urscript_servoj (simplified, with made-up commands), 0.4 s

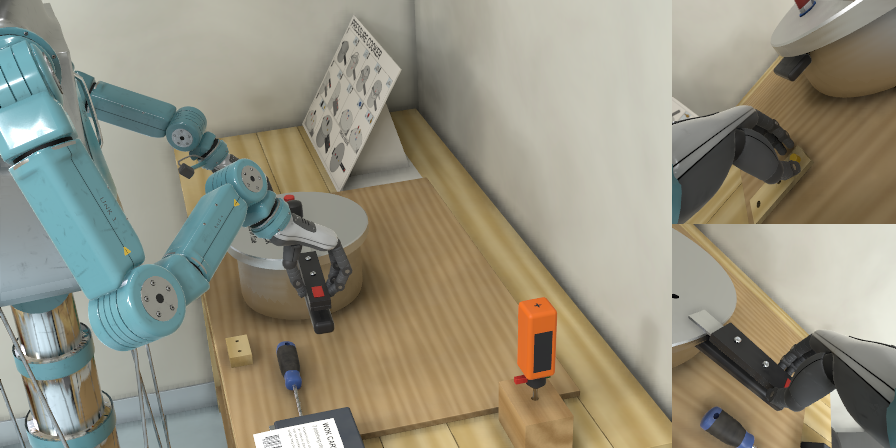R joints 16 29 -45 115 -1 -83 59, 406 -161 157, 0 0 -100, 99 -16 0, 27, tips 15 25 124, 21 66 126, 5 66 125. L joints 11 47 -39 87 37 -32 14, 418 316 50, 0 -1 -100, -96 29 0, 20, tips 15 -29 125, 24 -64 125, 6 -64 125. Torso joints 479. Base. Camera 34 -1503 994, 26 85 -46, 94 -33 -7
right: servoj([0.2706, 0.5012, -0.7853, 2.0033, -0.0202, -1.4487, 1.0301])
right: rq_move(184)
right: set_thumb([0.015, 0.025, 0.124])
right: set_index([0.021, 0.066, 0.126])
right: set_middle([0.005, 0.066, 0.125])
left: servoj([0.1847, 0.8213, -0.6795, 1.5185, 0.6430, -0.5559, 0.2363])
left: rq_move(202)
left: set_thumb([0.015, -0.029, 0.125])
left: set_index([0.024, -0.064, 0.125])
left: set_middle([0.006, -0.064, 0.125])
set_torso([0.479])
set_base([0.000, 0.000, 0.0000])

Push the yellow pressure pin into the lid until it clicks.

right: servoj([0.2709, 0.5012, -0.7852, 2.0028, -0.0194, -1.4487, 1.0297])
right: rq_move(224)
right: set_thumb([0.017, 0.045, 0.119])
right: set_index([0.020, 0.052, 0.122])
right: set_middle([0.004, 0.061, 0.123])
left: servoj([0.1901, 0.8013, -0.6907, 1.4754, 0.6451, -0.5281, 0.2182])
left: rq_move(201)
left: set_index([0.024, -0.064, 0.126])
